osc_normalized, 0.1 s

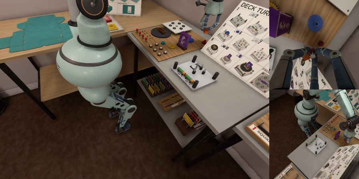R 583 -118 925, 11 6 -99, 99 -8 10, 16, tips 0 -19 145, 10 5 143, -14 10 145. Base. Camera -155 -623 1278, 30 57 -77, 89 -45 2

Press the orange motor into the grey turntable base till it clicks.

[-0.072, -0.066, 0.013, -0.007, -0.009, -0.104, 1.00, 0.000, 0.000, 0.000, 0.006, 0.000, 0.006, 0.000, 0.000, 0.000, 0.000, 0.000, 0.000]
